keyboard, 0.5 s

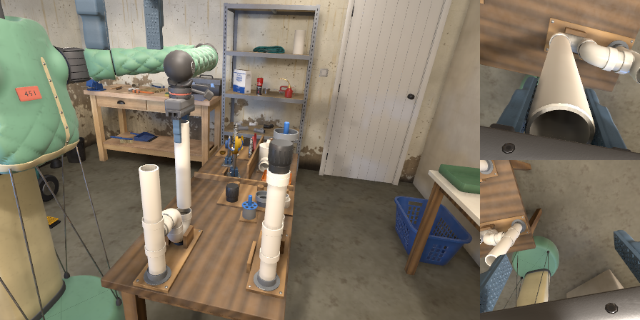R -126 -3 349, 0 100 0, -18 0 -98, 110. L -170 268 834, 0 100 0, -22 0 -98, 48. Base. Camera 655, 2 38 93, 100 -5 0

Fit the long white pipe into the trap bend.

R> w1 L> f9 w1 x10
